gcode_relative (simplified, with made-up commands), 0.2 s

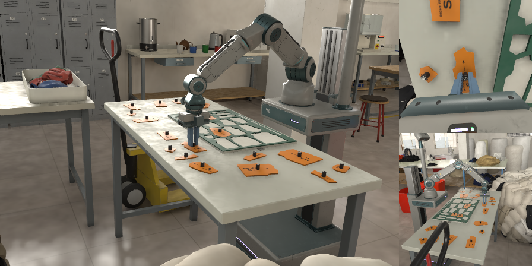R 654 134 842, 0 -1 -100, -99 -11 1, 13. Base. Camera 1275 1430 1329, -43 -85 -30, -90 44 4

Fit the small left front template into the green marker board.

G91 G1 X0.2 Y0.5 Z1.3 A0.0 B0.0 C0.0 S0.0
